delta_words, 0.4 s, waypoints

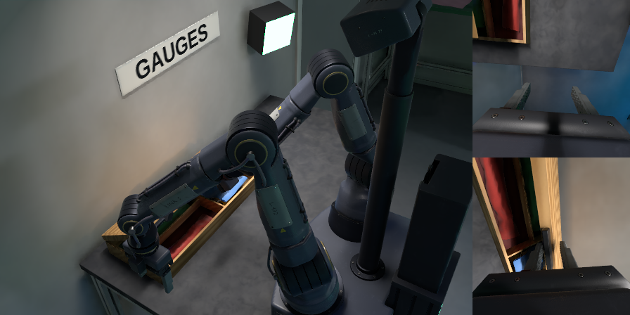R -162 872 1014, -63 65 44, -53 -76 37, 32. L -258 885 667, 0 100 0, 82 0 -57, 78. Base. Camera 1068, -4 62 79, 100 7 0

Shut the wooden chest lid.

R right 11 down 23 near 8 close 1 L right 0 tipaway 0 B500500500
